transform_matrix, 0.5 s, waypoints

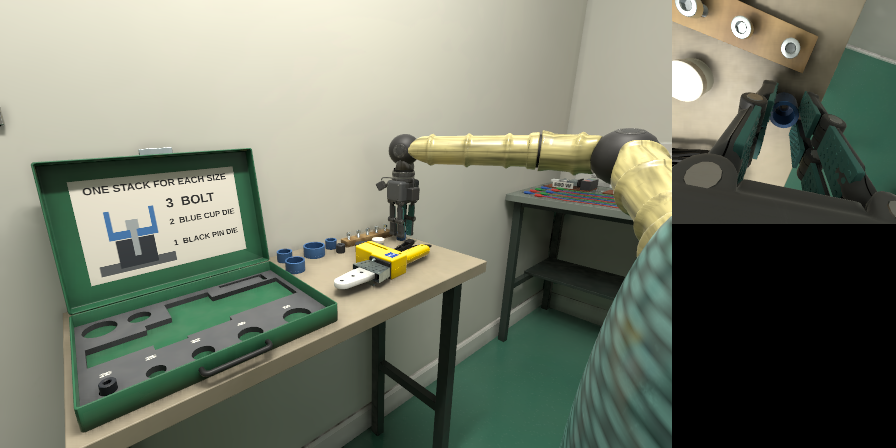R 659 -684 833, 0 0 -100, -26 -97 0, 24. Base. Camera 202 214 1142, 59 -76 -28, -79 -61 -2
matrix: 0.967 -0.256 0.005 0.659 -0.256 -0.967 0.004 -0.684 0.004 -0.005 -1.000 0.833; gripper: 0.024
base: 0.000 0.000 0.000

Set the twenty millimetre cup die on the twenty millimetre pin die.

matrix: 0.967 -0.256 0.005 0.659 -0.256 -0.967 0.003 -0.682 0.004 -0.004 -1.000 0.834; gripper: 0.000
